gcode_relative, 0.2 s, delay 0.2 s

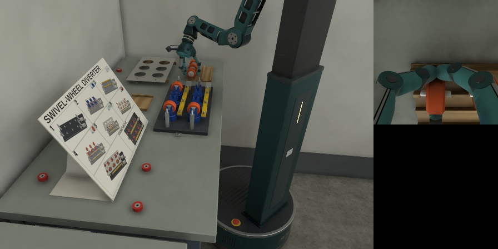R 427 106 34, -1 0 -100, 21 -98 0, 33, tips 0 -7 152, 7 4 152, -51 29 154. Base. Camera -655 1026 632, 64 -54 -55, -65 -76 1

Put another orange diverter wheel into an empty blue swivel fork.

G91 G1 X-1.6 Y1.9 Z25.0 A0.0 B0.0 C0.0 S17.8
